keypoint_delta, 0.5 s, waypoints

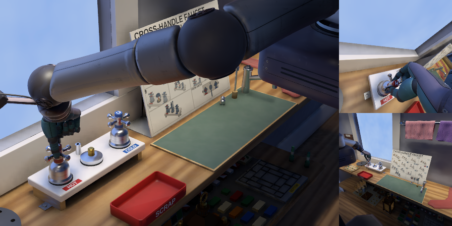R -242 603 966, 0 100 0, -10 0 100, 7, tips 15 32 124, 16 63 125, 7 45 63, -10 43 56, -22 42 51. Base. Camera 734, 1 47 88, 100 -1 0

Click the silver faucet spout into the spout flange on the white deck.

R500500500501499491499499508t500494500i500504500m500500500r500500500l500500500 B500500500
